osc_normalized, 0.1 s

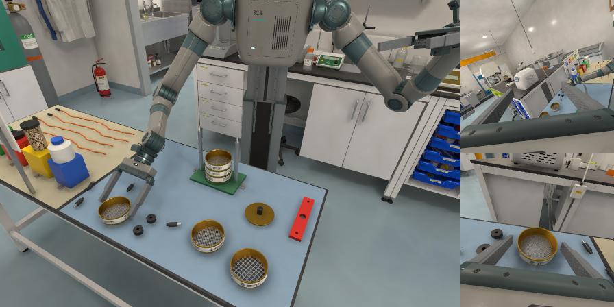R 717 -457 36, 81 -26 -53, -31 -95 0, 128. L 494 360 557, 51 -86 -8, -84 -48 -27, 128. Base. Camera 1293 21 712, -81 -12 -57, -16 99 2

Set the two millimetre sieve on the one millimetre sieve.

[0.007, -0.002, -0.001, 0.000, 0.000, 0.000, -0.99, 0.000, 0.000, 0.000, 0.000, 0.000, 0.000, -1.00, 0.000, 0.000, 0.000]
